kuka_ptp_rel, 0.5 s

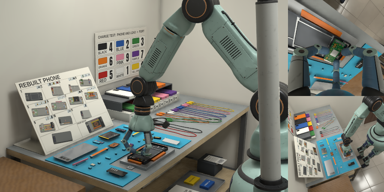R joints -7 29 116 12 31 -94, 414 80 31, -4 12 -99, 0 99 12, 32, tips 0 -27 133, 19 12 132, -19 12 132. Torso joints 290. Base. Camera -320 1192 614, 53 -81 -26, -84 -55 1

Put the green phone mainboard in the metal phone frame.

PTP_REL {A1 0.07, A2 1.22, A3 0.38, A4 0.40, A5 -2.05, A6 -0.63}
GRIP(28.4)
